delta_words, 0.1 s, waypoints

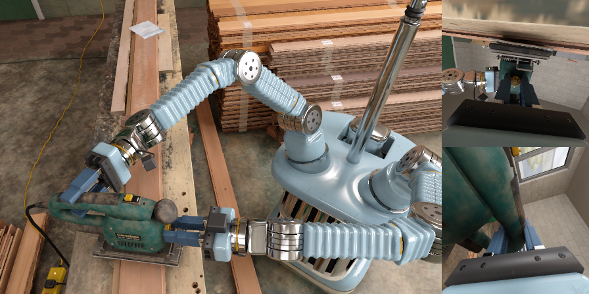R -284 526 358, -47 4 -88, -11 -99 1, 35. L -104 593 340, -99 9 14, -15 -5 -99, 23. Camera 1438, -1 72 69, 100 1 0

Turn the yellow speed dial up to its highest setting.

R down 1 near 1 tipaway 0 close 35 L near 1 tipaway 49 ccw 5 tipright 8 close 7
